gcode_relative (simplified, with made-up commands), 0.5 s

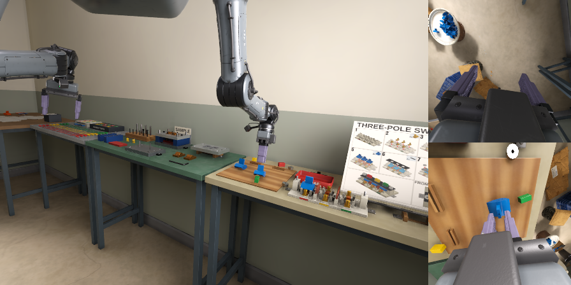R 356 -456 70, -19 9 -98, -87 44 22, 23. L 314 358 237, 10 20 -97, 38 -91 -15, 94. Base. Camera -573 -210 334, 98 -4 -21, -3 -100 5

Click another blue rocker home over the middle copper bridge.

T1 G91 G1 X-4.5 Y1.4 Z-26.3 A0.4 B-0.6 C-0.2 S22.5
